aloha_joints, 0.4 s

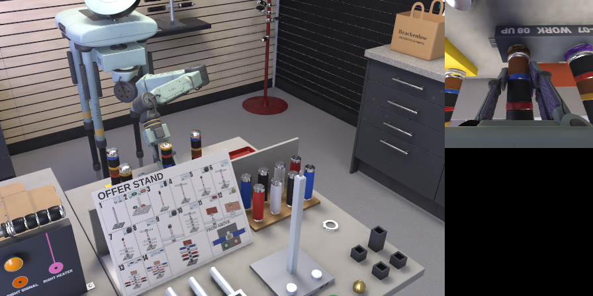R joints -46 105 84 111 110 77 110, 820 -86 83, 62 3 -79, -1 100 3, 38. Torso joints 528. Base. Camera 2056 -602 918, -74 45 -50, 52 85 -1
[-0.797, 1.835, 1.459, 1.941, 1.917, 1.351, 1.912, 0.32, 0.528, 0.000, 0.000, 0.000]

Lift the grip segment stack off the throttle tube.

[-0.797, 1.842, 1.451, 1.936, 1.907, 1.355, 1.917, 0.26, 0.528, 0.000, 0.000, 0.000]
